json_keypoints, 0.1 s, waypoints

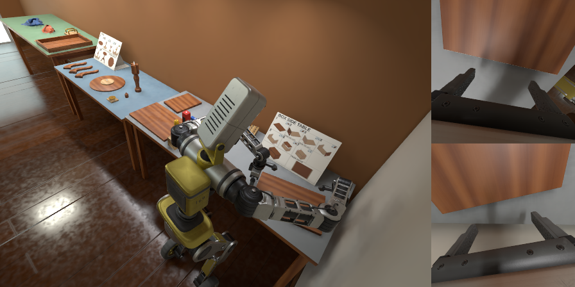R 553 -438 801, 9 -18 -98, 91 42 1, 110. L 367 -42 798, -1 0 -100, -91 -42 1, 110. Base. Camera -398 -457 1780, 53 53 -66, 76 -65 9
{"right": {"points": [542.7, -417.3, 919.0, 494.4, -465.9, 801.0, 612.1, -411.0, 801.7]}, "left": {"points": [367.8, -41.9, 917.9, 308.2, -69.5, 798.2, 426.2, -14.8, 797.5]}, "base": [0.0, 0.0, 0.000]}

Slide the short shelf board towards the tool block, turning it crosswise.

{"right": {"points": [542.3, -417.5, 899.0, 494.5, -466.2, 780.8, 612.0, -410.7, 781.9]}, "left": {"points": [367.8, -41.8, 897.9, 308.2, -69.5, 778.2, 426.2, -14.8, 777.5]}, "base": [0.0, 0.0, 0.001]}
